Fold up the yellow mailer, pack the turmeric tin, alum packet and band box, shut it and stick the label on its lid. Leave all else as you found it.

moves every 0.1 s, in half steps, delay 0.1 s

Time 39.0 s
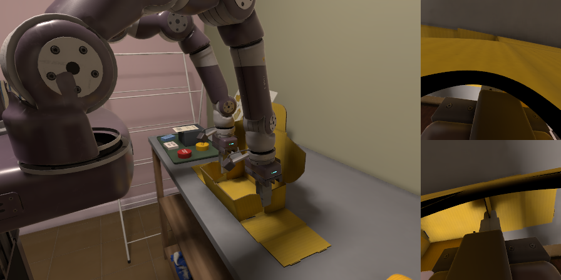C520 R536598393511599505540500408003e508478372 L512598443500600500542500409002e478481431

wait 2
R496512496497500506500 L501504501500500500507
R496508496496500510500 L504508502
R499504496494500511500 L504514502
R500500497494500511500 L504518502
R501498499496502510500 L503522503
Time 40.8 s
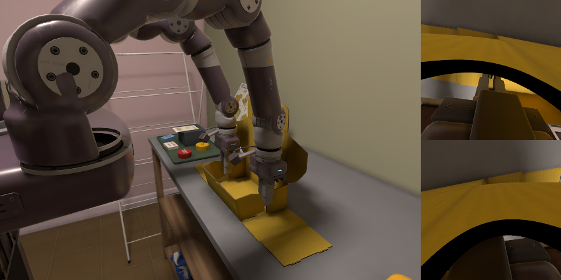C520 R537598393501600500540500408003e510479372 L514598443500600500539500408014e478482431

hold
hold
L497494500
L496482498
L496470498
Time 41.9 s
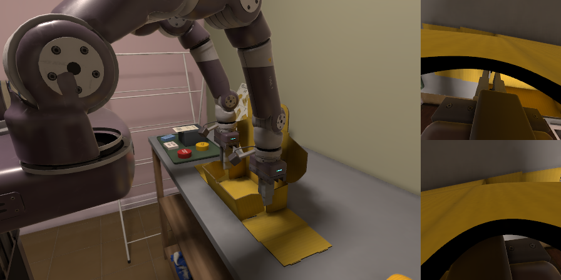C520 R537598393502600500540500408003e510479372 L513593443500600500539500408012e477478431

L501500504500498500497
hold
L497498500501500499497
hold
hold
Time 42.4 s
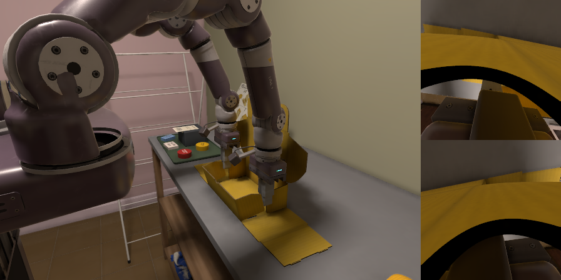C520 R537598393502600501540500408003e510479372 L513593443500600500540500408002e477478431

hold
L500502500
L503506500500500500507
L503510500
R497506497499500501529 L501514501
L503518503
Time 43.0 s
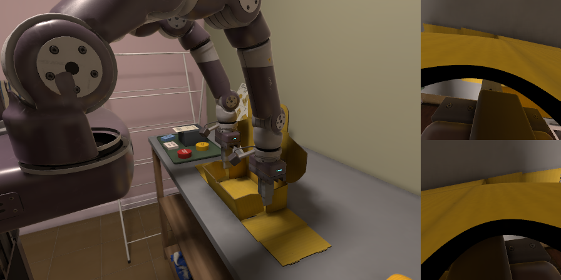C520 R537598393502600500540500408011e510479372 L514594444500600500540500408003e477479431

L506524503
L506526503500500500507
R499496501 L503530503
R497488500
R493482498500500503500
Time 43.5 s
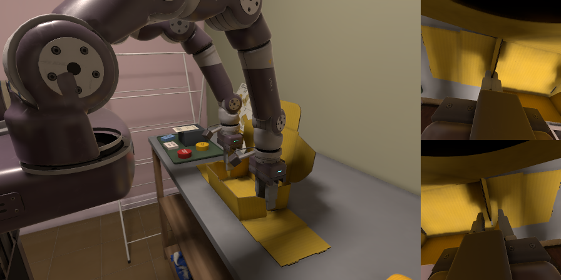C520 R537598393501600500540499408032e510479372 L516596445500600500540500408003e478482432

R496486498
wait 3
L493514498500500500500
hold
R497498500
hold
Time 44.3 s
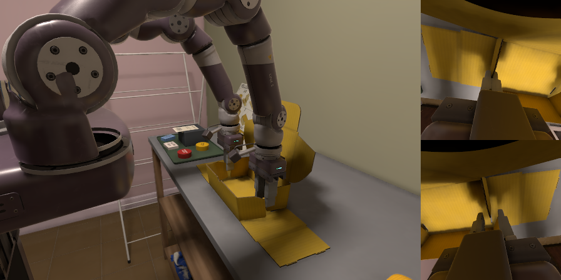C520 R536597393500600500540500408032e510478372 L516596445500600500540500408003e478482432

hold
R504496502500504500500
R510494504500506500508
R508494503
R500496500500502500500
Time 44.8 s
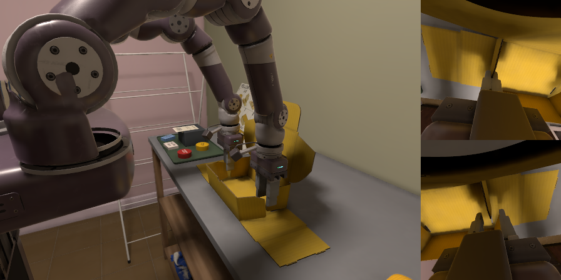C520 R538596393500600500537500407040e511477372 L516596445500600500540500408003e478482432

R487498498
R479498495
R485498495
R493500498
L496514498
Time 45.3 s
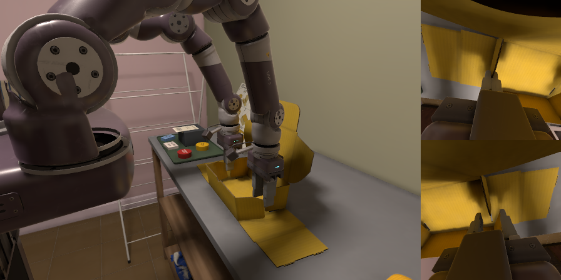C520 R535595392500600500537500407040e509476372 L516596445500600500539500408003e478482432

R499500501500500500497
hold
R499500499500500500497
hold
R500500500500500500497
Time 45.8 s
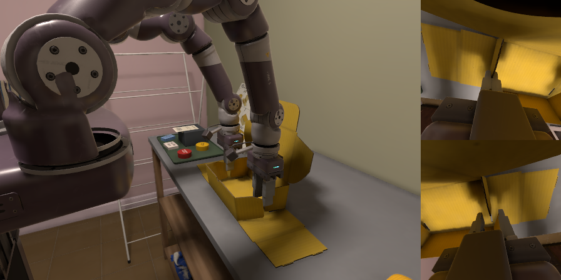C520 R535596392500600500537500407034e509476372 L516596444500600500540500408003e478482432

R499500501
R499498501500500500497
hold
R500498500500502500497
R500500500
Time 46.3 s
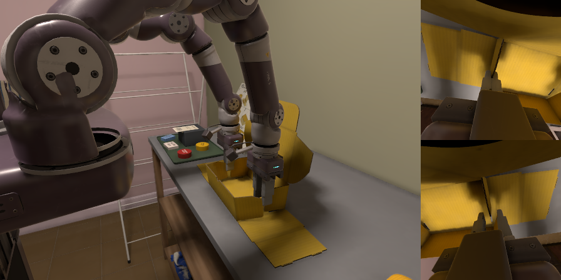C520 R535596392500600500537500407025e509476372 L516596444500600500540500408003e478482432

R500500500500500500497
hold
R499498501500500500497
hold
R500500500500500500497
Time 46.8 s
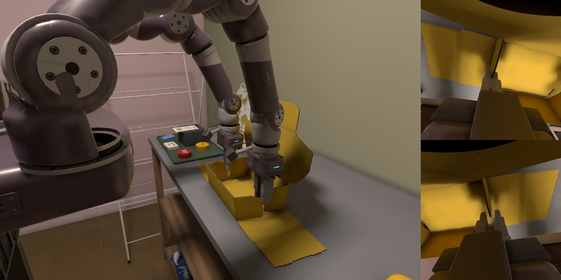C520 R535595393500600500537500407019e509476372 L516596444500600500540500408003e478482432

R500500500
R499500499500500500497
hold
R499498501500500500497
hold
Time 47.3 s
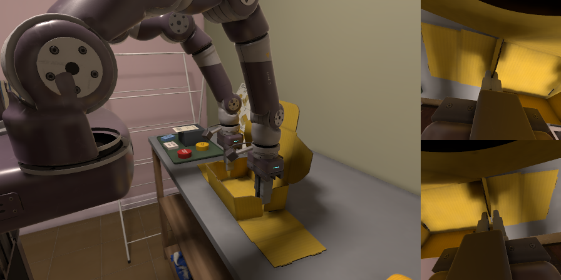C520 R535596392500600500537500407010e509476372 L516596444500600500540500408003e478482432

R499498501500500500497
hold
R500500500500500500497
hold
hold
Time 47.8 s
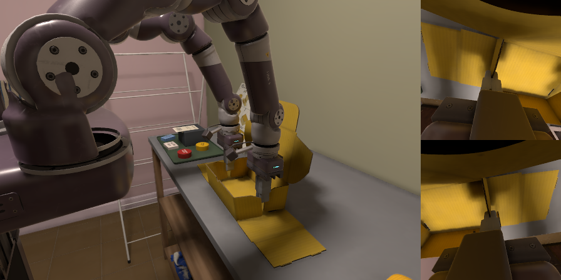C520 R535595393500600500537500407002e509476372 L516596444500600500539500408003e478482432

R506498503499494501500 L490512498500496500509
R511496506497490503500 L487512495500494500500
R513496507498488504509 L483512494499492501500
R511496506497488506500 L482510492499492501500
R507496504
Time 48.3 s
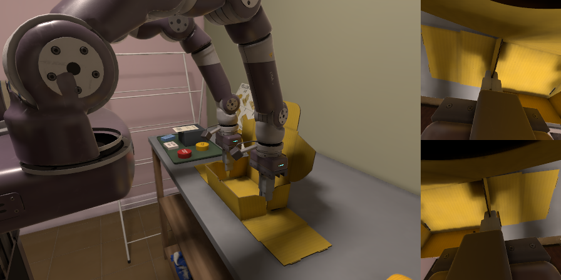C520 R538595394498600498544500410002e511478372 L515596444501600500544499410003e477481431

hold
L492510497500500503500
hold
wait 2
R497496500503502497510
R499496501503502494500
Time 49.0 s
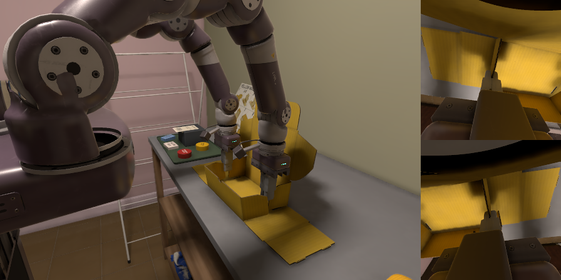C520 R538595394498600498545500411002e511477372 L514596444501600500545500411003e477480431

R501498501502502496500 L493510498
R504500502
R507500502
R506500503
R506498500
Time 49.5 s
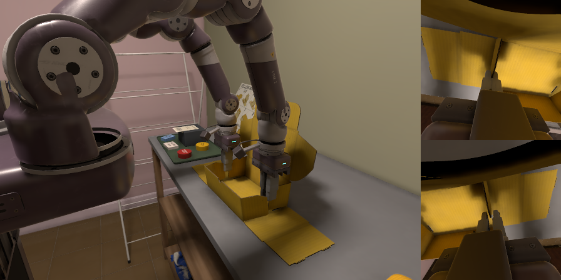C520 R539595395500600499544500410012e511478372 L514596444501600500545500410003e477481431

R503498494501500499533
R502498493
R497500491
R488500490
R479500490
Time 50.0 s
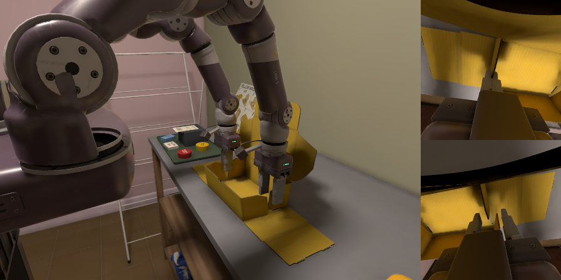C520 R540595393500600500543500410045e511477371 L514596444501600500545500411003e477481431

R480498497
R489498505
hold
hold
hold
